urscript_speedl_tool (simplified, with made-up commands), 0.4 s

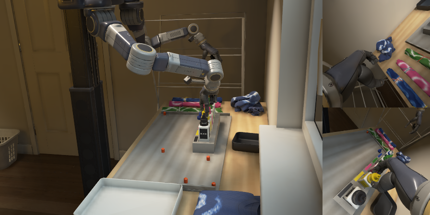R 166 522 1470, -1 100 -1, -5 1 100, 22, tips 14 28 124, 25 65 126, 5 66 125, -9 41 57, -21 40 52. L 267 447 2051, 0 100 0, -89 0 47, 60, tips 15 -9 124, 24 -84 125, 7 -84 125, -10 -40 66, -22 -39 60. Base. Camera 674, -2 32 95, 100 5 0

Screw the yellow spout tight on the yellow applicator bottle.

right: speedl(in_tool([-0.002, -0.002, 0.001, 0.00, 0.00, 1.64]), a=5)
right: rq_move(235)
right: set_thumb([0.000, 0.000, 0.000])
right: set_index([0.000, 0.000, 0.000])
right: set_middle([0.000, 0.000, 0.000])
right: set_ring([-0.002, 0.002, -0.001])
right: set_little([-0.001, 0.003, -0.003])
left: speedl(in_tool([0.000, 0.000, 0.000, 0.00, 0.00, 0.00]), a=5)
left: rq_move(96)
left: set_thumb([0.000, 0.000, 0.000])
left: set_index([0.000, 0.000, 0.000])
left: set_middle([0.000, 0.000, 0.000])
left: set_ring([0.000, 0.000, 0.000])
left: set_little([0.000, 0.000, 0.000])
set_base([0.000, 0.000, 0.000])
